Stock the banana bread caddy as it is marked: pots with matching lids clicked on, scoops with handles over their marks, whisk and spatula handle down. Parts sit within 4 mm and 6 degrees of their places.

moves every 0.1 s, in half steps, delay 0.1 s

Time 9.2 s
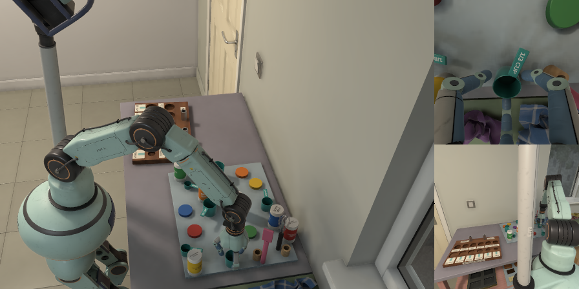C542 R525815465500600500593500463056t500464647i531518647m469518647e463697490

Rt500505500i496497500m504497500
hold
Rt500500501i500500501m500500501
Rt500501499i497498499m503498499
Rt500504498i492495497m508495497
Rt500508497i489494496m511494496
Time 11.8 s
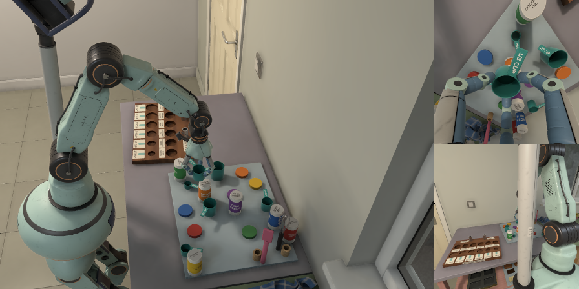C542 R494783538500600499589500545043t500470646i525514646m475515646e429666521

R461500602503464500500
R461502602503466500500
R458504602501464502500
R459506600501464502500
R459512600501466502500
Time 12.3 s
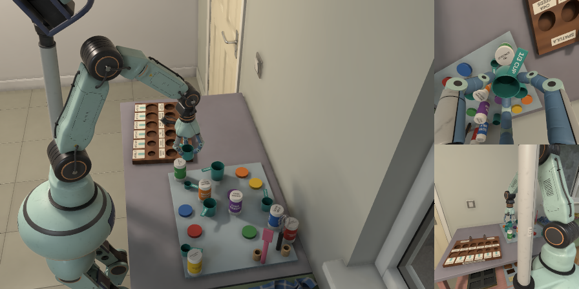C542 R483783565500600499569501572043t500470646i525515646m475514646e425665530

R459516600501466502500
R458522599503468500500
R458526599503468500500
R460528595500468500500i492494497
R458530596500470500500
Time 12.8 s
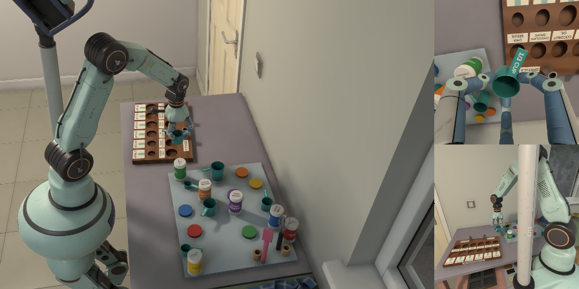C542 R471788591500600499544501590043t500470646i525515646m475514646e426669542

R455532596503472500500
R455532596503472500500
R454532594503474500500
R454532591501476502500
R450534590501476502500
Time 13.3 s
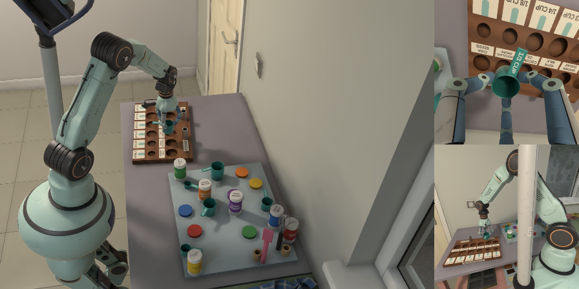C542 R459797617500600499519501598043t500470646i525514646m475514646e426677558

R446534585503480500500
R438534579502488499500
R433534570500494500500
R442528552501496502500
R456520532
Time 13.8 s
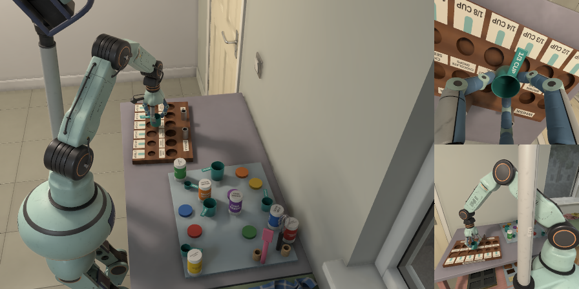C542 R443806638500600499506501600043t500470646i525514646m475514646e422687575

R475510514
hold
hold
hold
hold
R504514507500502500500
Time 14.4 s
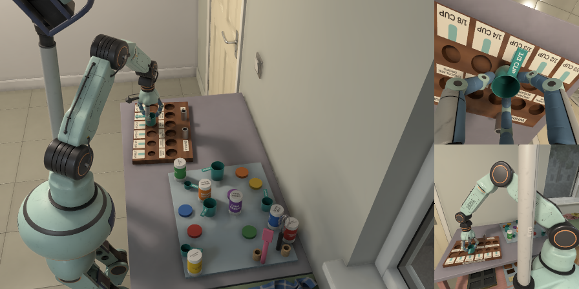C542 R439808641500600500505500600043t500470646i525514646m475514646e419689578

R505526512
R503532510500502500500
R501530504
R500520500
hold
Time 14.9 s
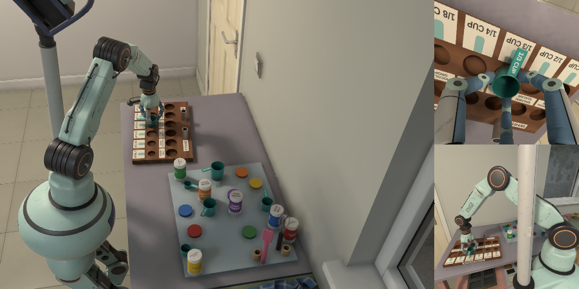C542 R439814643500600500507500600043t500470646i525514646m475514646e421693581

hold
Rt500503499i496497498m505497498
Rt500499500i499500500m501500500
Rt500498500i502501500m498501500
Rt500496500i504502500m496502500
hold
Rt500498500i503502500m497502500
Ri502502500m498502500
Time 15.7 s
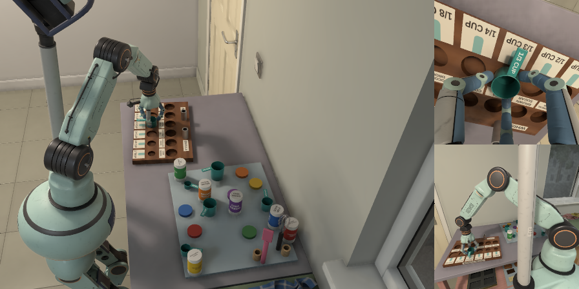C542 R439815643500600500507500600050t500466646i528516646m472516646e421694582

hold
Rt500499500i501501500m499501500
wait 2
R500474500
R505450496
R530438485500498500500
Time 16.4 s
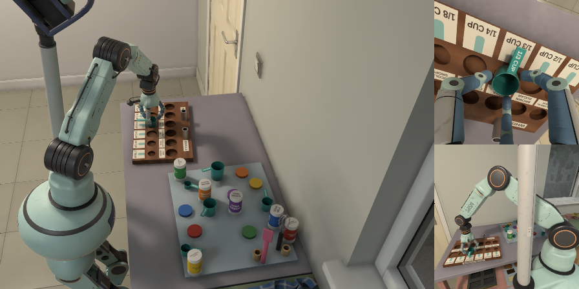C542 R439811643500600500507500600055t500464646i530518646m470518646e420693581

R557440468500496500500t500497500i503502500m497502500
R567450446500494500500
R562462428500492500500
R556472418499492498500
R554478412499492498500
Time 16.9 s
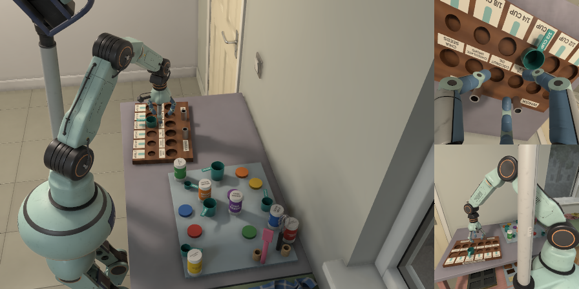C542 R454798630500600501502499600061t500461646i533519646m467519646e424683569

R551482409498492501500
R549484406498492501500
R546486406499490498500
R546486406499490498500
R546488406497492500500
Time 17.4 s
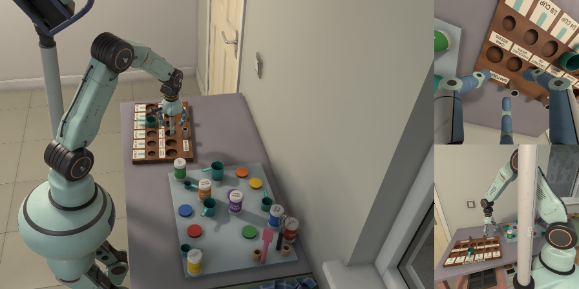C542 R467793605500600501493499600061t500461646i533519646m467519646e427674553

R546488406497492500500
R546488406499490498500
R544488407499490498500
R543490406497490500500
R545492404497490500500
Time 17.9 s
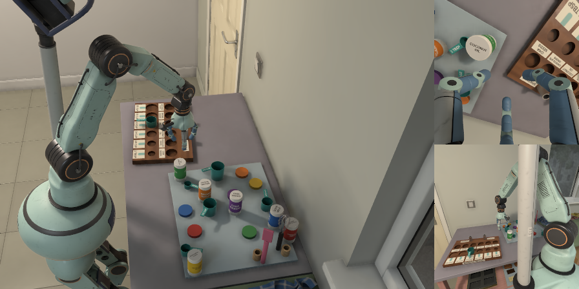C542 R480790579500600500484500599061t500461646i533519646m467519646e429670540

R545492404500490500500
R545492404500492500500
R545494404499492498500
R545496404497490500500
R545498404497490500500
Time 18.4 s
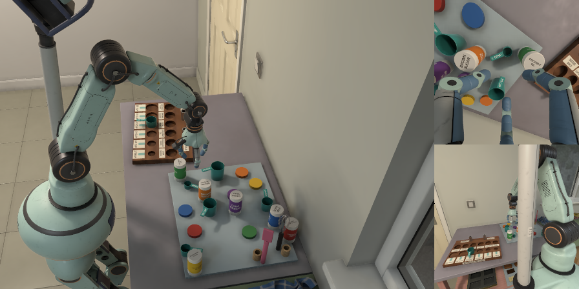C542 R492788553500600501476499597061t500461646i533519646m467519646e431668529

R545502404499492498500
R543508403499492498500
R539520407497492500500
R532544420497492500500
R524562435499494498500
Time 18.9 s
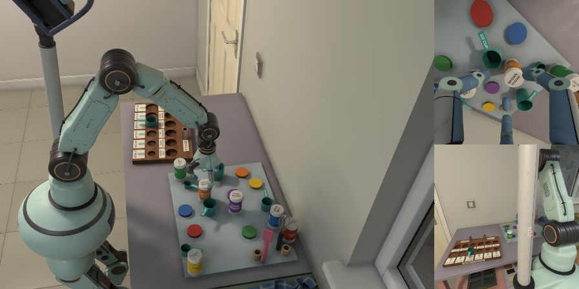C542 R503791528500600500468499595061t500461646i533519646m467519646e437670521

R513562457
R503550479
R499530493
hold
hold
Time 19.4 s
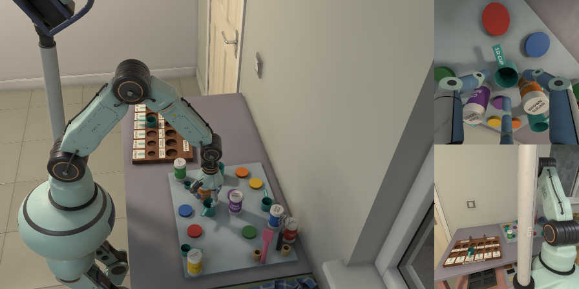C542 R505804520500600500466500594061t500461646i533519646m467519646e447676517

hold
R501516502
R503534503
R503540503
R501536502
R500522500
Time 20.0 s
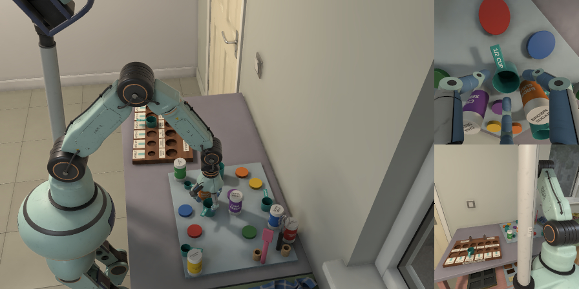C542 R506809520500600500466500594061t500461646i533519646m467519646e450679518

hold
hold
Rt500505500i496497500m504497500
Rt500511500i490494500m510494500
Rt500508500i493496500m507496500
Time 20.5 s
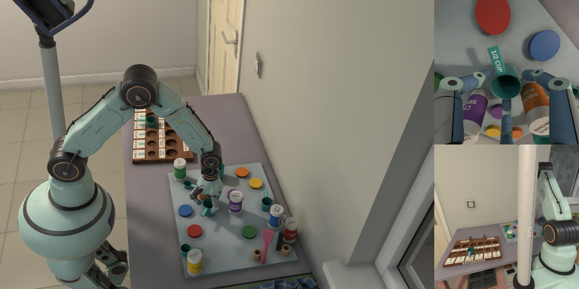C542 R505812520500600500466500594057t500464646i532518646m468518646e452681518

Rt500503499i496497499m504497499
Rt500505498i493496497m508496497
Rt500507497i490494496m511494496
Rm510495497
Rt500507498
hold
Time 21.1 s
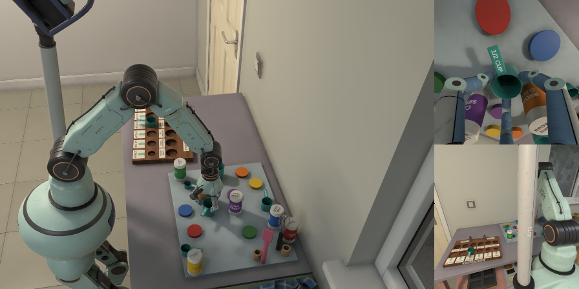C542 R505812520500600500466500594046t500469646i527515646m473515646e452681518

hold
R500474500
R500444497500504500500
R495416491500508500500
R489400491500512500500
R484396506500518500500
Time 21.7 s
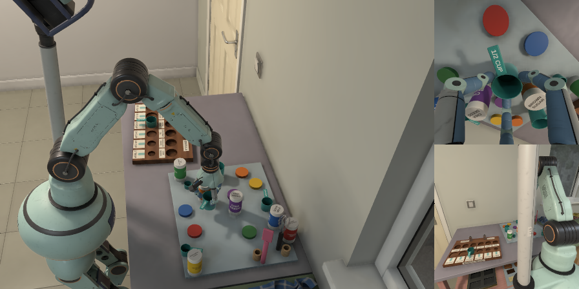C542 R505799519501600500470500595046t500469646i527515646m473516646e446675517

R478404529500522503500
R470430560500522503500
R463456586500522500500
R461480599500520500500
R460492605501520502500
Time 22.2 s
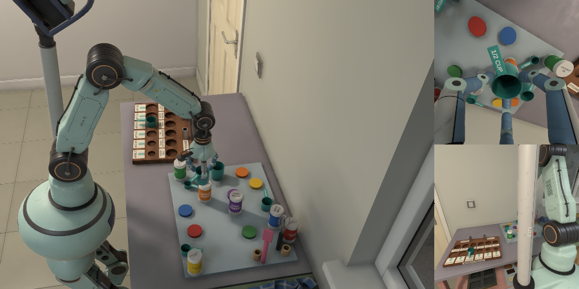C542 R497779533501600499489501599046t500469646i527515646m473515646e429666520

R460500605501520502500
R462504603501518502500
R462506603503518500500
R462508603503520500500
R462510603503520500500m509494497
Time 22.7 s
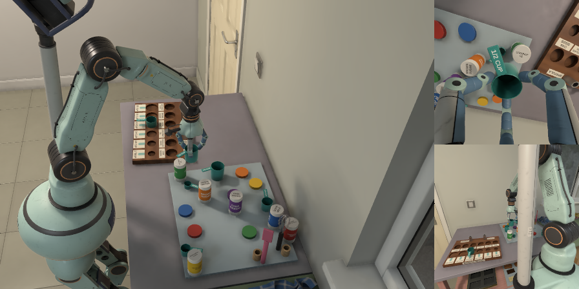C542 R486780561500600499508501600046t500469646i527515646m473515646e425665528

R462510606501518502500
R460510607501518502500
R462512603503518500500
R461512602503520500500
R462512603503520500500
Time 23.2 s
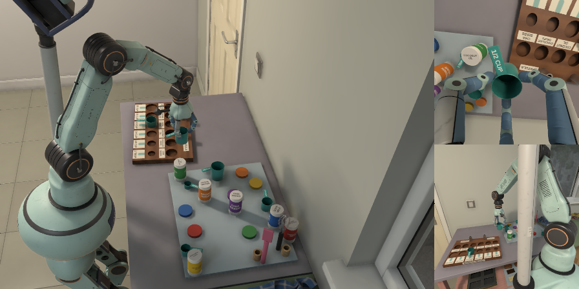C542 R476782589500600499525501597046t500469646i527515646m473515646e425668539

R460512605501518502500
R460514605501518502500
R460514605503518500500
R461512602503518500500
R459514603501518502500
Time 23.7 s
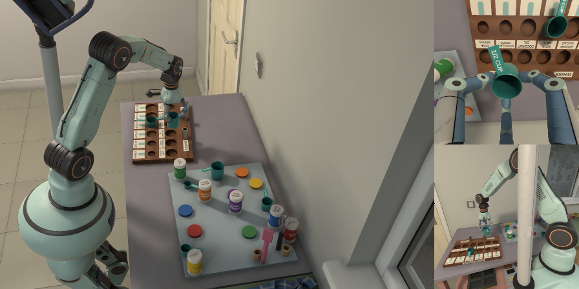C542 R465785617500600499542501591046t500469646i527515646m473515646e426674554

R459516600500516500500
R458518602502516499500
R457520600503516500500
R454524594503516500500
R449532588503516500500
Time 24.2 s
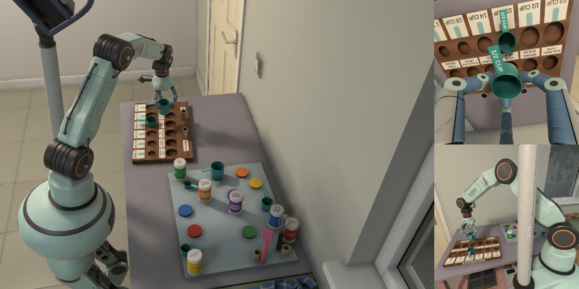C542 R453790644500600499556501583046t500469646i527515646m473515646e424686572

R442548571501514502500
R439560552501510502500
R449558523502506499500
R463544503
R480524496
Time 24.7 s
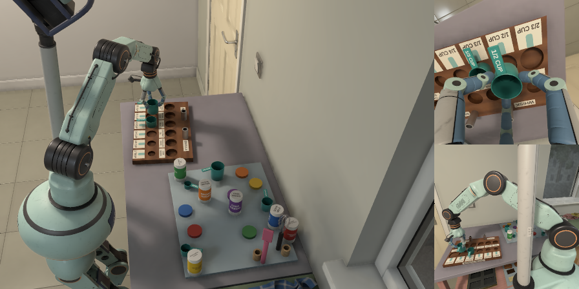C542 R439804658500600499564500577046t500469646i527515646m473515646e419698586

hold
hold
hold
R504512502
R504526505
R503532503
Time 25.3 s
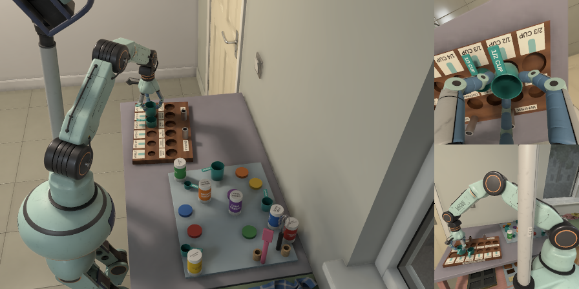C542 R437806658500600500564500577046t500469646i527515646m473515646e418698586

R501528502
R500518500
hold
hold
Rt500505499i493496498m507496498
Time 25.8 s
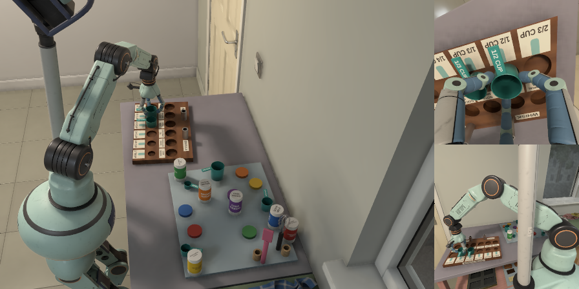C542 R438812658500600500564500577048t500468646i528515646m472515646e419702588

Rt500502500i498499500m502499500
Rt500499500i501501500m499501500
Rt500497500i503502500m497502500
Rt500496500i503502500m497502500
hold
Ri502501500m498501500
Rt500499500i502501500m498501500
Rt500499500m498501500
hold
Rt500499500m499501500
Rt500499501i501501501
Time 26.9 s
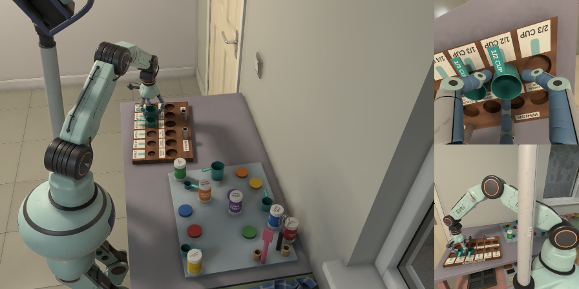C542 R438812658500600500564500577058t500463646i532518646m468518646e419702588

hold
R500496500
R500474500
R505450496
R526436478500498500500
R550438457500494500500t500497500i502501500m498501501
R566454436500492500500
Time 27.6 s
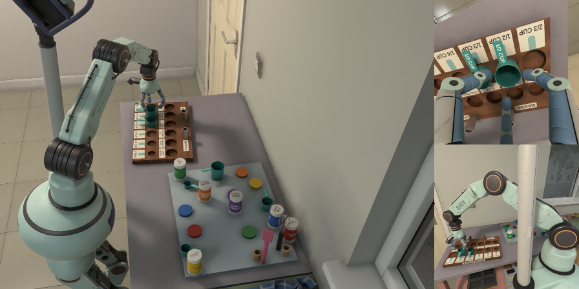C542 R440803657500600500563500578060t500462647i533519647m467519646e419696585

R569472423498492501500
R569484418498492501500m499501500
R569492415500492500500
R566494415499492498500
R566496415499490498500
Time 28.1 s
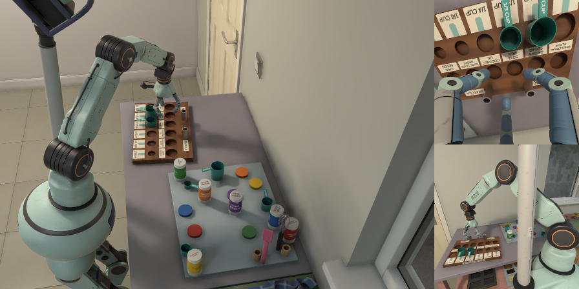C542 R458796636500600501557500582064t500460647i535520647m466520647e426686570

R566498415497490500500
R566498415498492501500
R567498412500492500500
R565498413499490498500
R566500415499490498500
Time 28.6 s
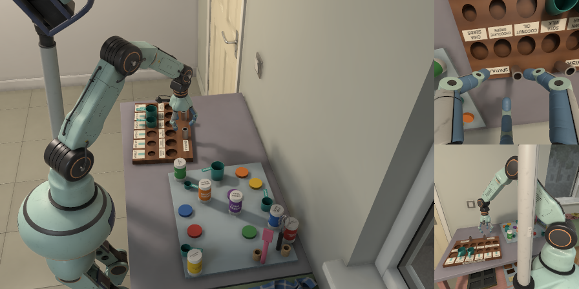C542 R476795613499600501550500587065t500460647i535520647m465520647e433680558

R566500415499492498500
R568500413499492498500
R565502413497492500500
R565504413497492500500
R566508415499492498500
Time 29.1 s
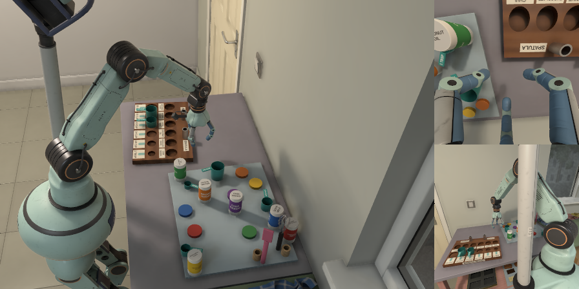C542 R495795589500600500542500591065t500460647i535520647m465520647e440679547

R565516416500492500500
R562524421500494500500
R547526439
R532524457
R516514479
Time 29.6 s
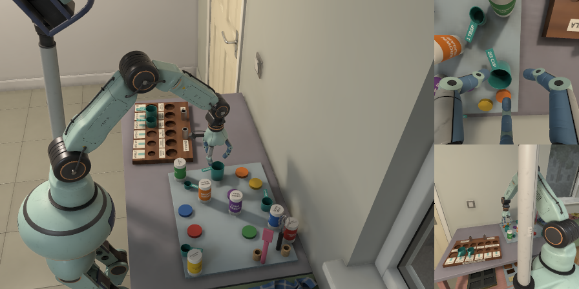C542 R510799570499600501537500593065t500460647i535520647m465520647e449683539

R505506493
hold
hold
R503518503
R505536506
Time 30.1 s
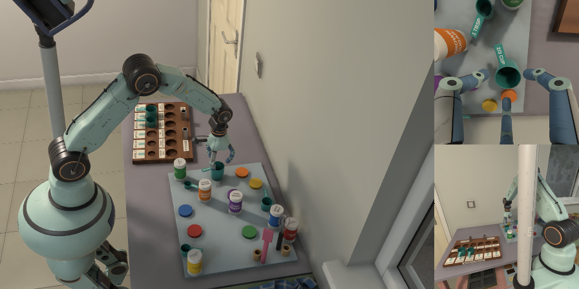C542 R513801566500600500537500593065t500460647i535520647m465520647e451684538

R502540506
R500536503
R500522500
hold
hold
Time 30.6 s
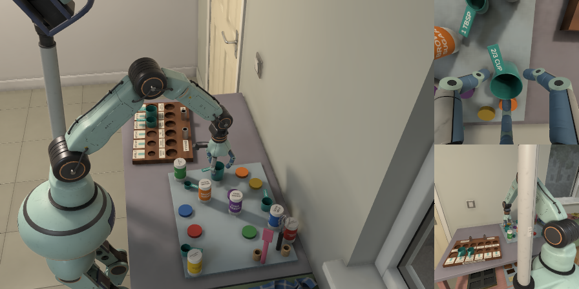C542 R513810566500600500537500593065t500460647i535520647m465520647e455689540

Rt500507500i494497500m506497500
Rt500502499i498499499m502499499
Rt500506498i493496498m507496498
Rt500506500i495497500m505497500
Rt500504500i496498500m503498500
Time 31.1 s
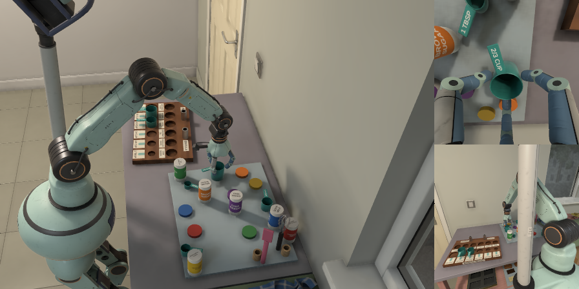C542 R514810566500600500537500593054t500465646i530517646m470518646e455689540

Rt500499501i501500501m499500501
Rt500501499i496498499m504498499
Rt500505498i492495497m508495497
Rt500508497i489494496m511494496
Rt500507498
Ri491495497m509495497
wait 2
R497476503
R492450512
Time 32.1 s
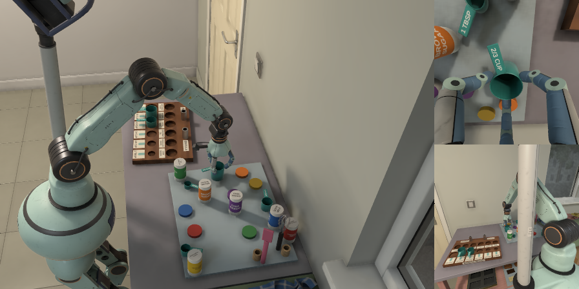C542 R513810566500600500537500593049t500467646i528516646m472516646e455689540

R476438536500504500500
R461440562500506500500
R451450578500506500500
R446462585500506500500
R446470588498506501500
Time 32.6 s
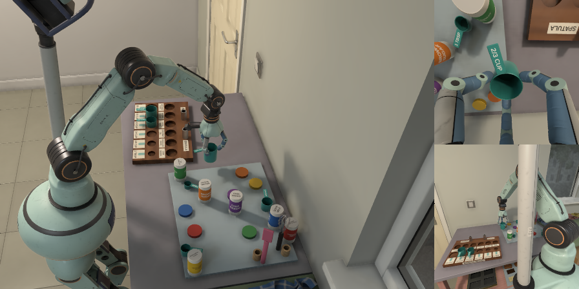C542 R504795581500600500540500591049t500467646i528516646m472516646e446681543

R446474591500506500500
R443478590501506502500
R442480589501508502500
R443484590501508502500
R443486590501506502500
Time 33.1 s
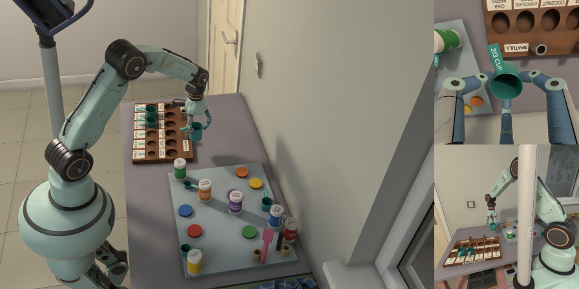C542 R489789605500600499546500589049t500467646i528516646m472516646e437680552

R445488589501506502500
R443490590500508500500
R443494590500508500500
R443498590503506500500
R443500590503506500500
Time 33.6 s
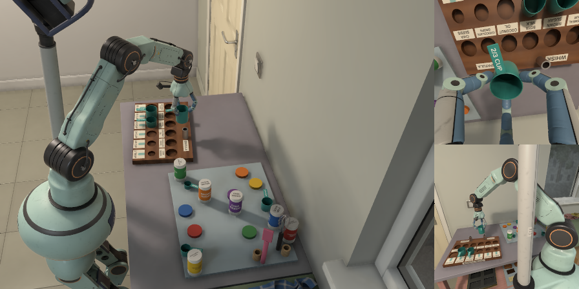C542 R474786630500600499552501585049t500467646i528516646m472516646e432683564

R440500590501508502500
R442500589500508500500
R442502589500506500500
R442506589503506500500
R440510587503506500500
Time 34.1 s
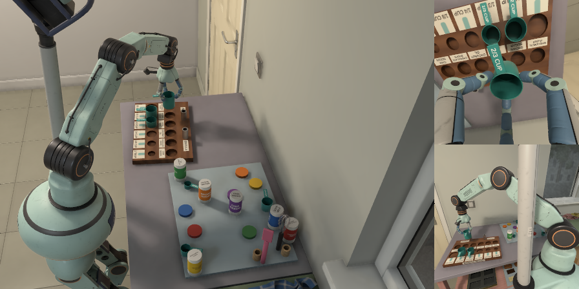C542 R458786654500600499558501582049t500467646i528516646m472516646e426693578

R438518584501506502500
R437528580500508500500
R438548563502508499500
R440564541
R458560512501502502500
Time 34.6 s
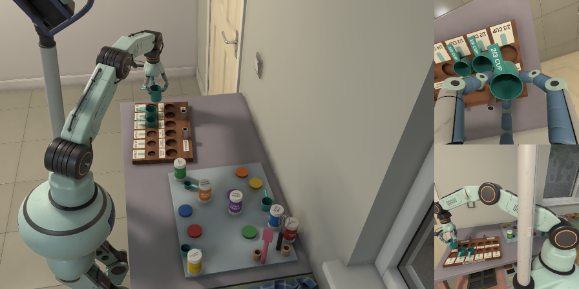C542 R441795674500600499563500578049t500467646i528516646m472516646e418709593

R475548495
R491526492
R497508497
hold
hold
R503514503
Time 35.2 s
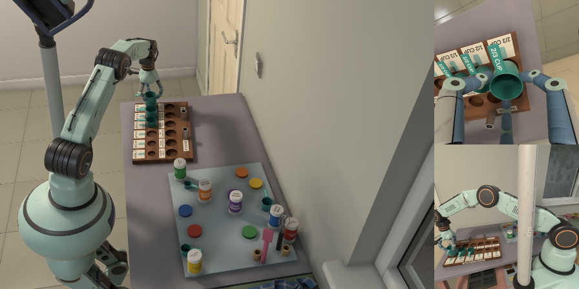C542 R436803674500600500563500577049t500467646i528516646m472516646e416711595

R504528505
R503534503i492494497
R501528502
R500518500
hold
